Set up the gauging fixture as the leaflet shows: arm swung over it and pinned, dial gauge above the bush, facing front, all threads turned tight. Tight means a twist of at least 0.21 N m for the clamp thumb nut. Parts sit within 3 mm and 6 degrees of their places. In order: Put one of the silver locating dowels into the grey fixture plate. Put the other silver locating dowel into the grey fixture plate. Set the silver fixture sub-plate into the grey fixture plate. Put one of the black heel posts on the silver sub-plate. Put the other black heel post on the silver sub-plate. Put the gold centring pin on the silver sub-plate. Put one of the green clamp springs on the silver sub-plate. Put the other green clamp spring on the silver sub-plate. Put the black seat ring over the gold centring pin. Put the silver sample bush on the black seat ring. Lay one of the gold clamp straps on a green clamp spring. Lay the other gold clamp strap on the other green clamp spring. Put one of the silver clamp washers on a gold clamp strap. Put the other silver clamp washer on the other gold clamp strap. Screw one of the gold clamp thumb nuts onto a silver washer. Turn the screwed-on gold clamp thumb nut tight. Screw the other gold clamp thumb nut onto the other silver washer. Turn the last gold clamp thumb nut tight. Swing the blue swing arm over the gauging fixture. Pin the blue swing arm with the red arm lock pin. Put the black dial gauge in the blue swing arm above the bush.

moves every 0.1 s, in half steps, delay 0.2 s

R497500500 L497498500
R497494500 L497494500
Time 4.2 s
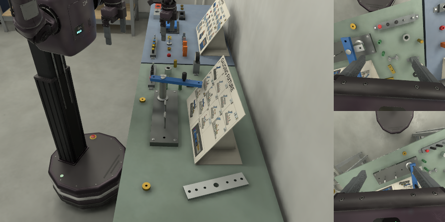C540 R456632513500600500535500594110e398564465 L509659577500600500535500594110e469574641

R497484500e504484502 L497484500e503486495
R496468501e503468500 L497468500e505468496
R496456501e503458500 L496456501e502458496
R496448501e501456504 L496448501e499454496
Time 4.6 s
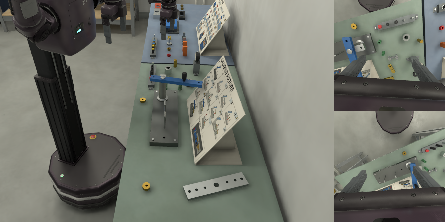C540 R456628513500600500535500594110e398561465 L509655577500600500535500594110e469570640

R497448500e502456506 L497448500e501456494
R497456500e504458502 L498454501e503458495
R498458501e506458501 L498458501e503458495
R500458500e504458502 L497458500e503458495
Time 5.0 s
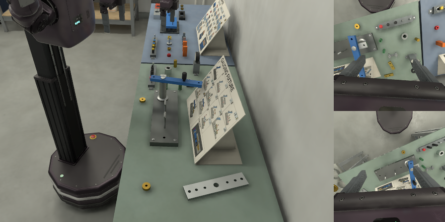C540 R456617513500600500535500594110e397551466 L508644577500600500535500594110e469560641

R497458500e504460502 L497458500e503460495
R496460501e503462500 L497458500e503460495
R496460501e503462500 L497460500e503460495
R497466500e504462499 L497466500e506464495
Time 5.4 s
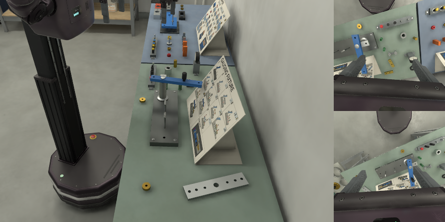C540 R456608513500600500535500594110e397542466 L509635577500600500535500594110e469551640

R497480500e507472496 L497480500e507474496
hold
hold
hold
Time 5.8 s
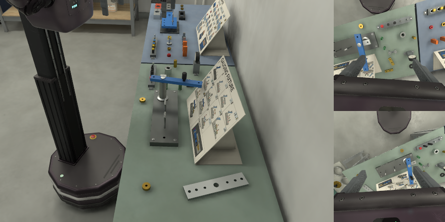C540 R456604513500600500535500594110e398536465 L509630577500600500535500594110e470545640

hold
hold
B501498501
B502492505
B505483510
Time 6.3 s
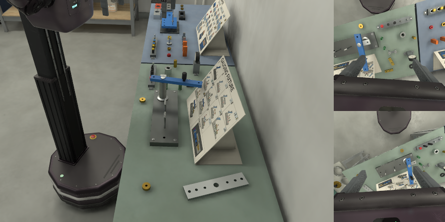C540 R456604513500600500535500594110e398536465 L509630577500600500535500594110e469546640

B508474516
B511465521
B514457525
B516451529
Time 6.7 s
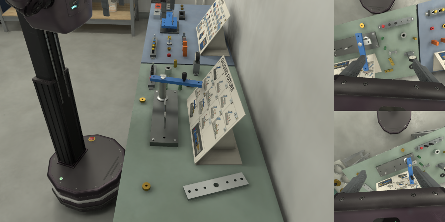C540 R458604508500600500531500595110e402536454 L508630574500600500532500595110e466545633

B518447533
L497498503 B519443535
B519441536
B519442536
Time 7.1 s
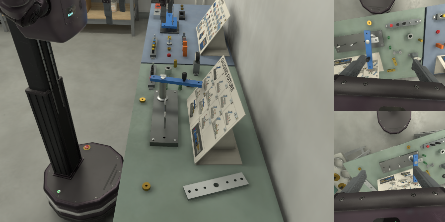C540 R463604490500600500523500597110e413536433 L506630561500600500523500597110e458546617

B519443535
B518445533
B517449531
B515455527
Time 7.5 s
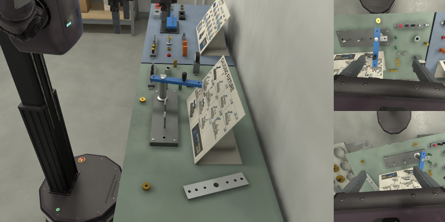C540 R470604473500600500512500599110e427536410 L506630548500600500512500599110e452546598

B512462523
B509470518
B507479513
B504488508
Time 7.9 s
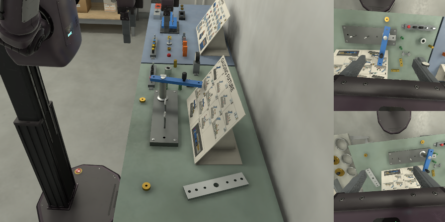C540 R478604460500600501504499600110e437536396 L507630537500600501504499600110e449546585

hold
hold
hold
hold
